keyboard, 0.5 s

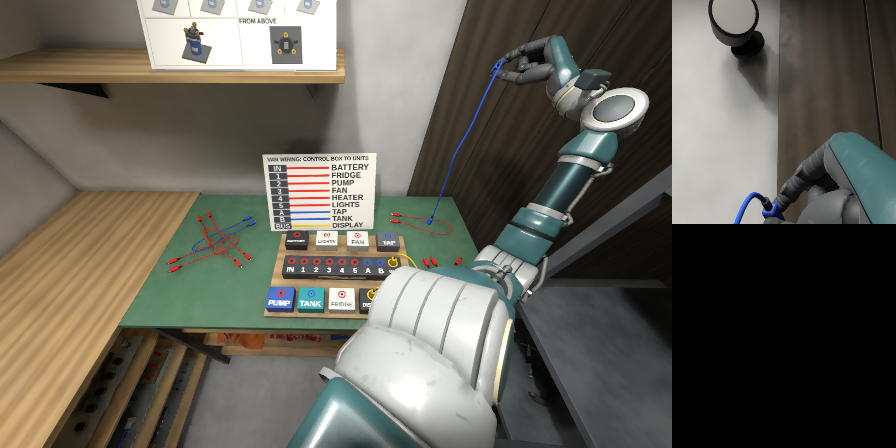R 361 150 576, -59 35 73, 26 -77 58, 0, tips 17 37 124, 16 58 125, 6 45 62, -10 43 56, -22 42 51. Base. Head -54 49. Camera 1521, 0 76 65, 100 0 0

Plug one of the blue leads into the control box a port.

-
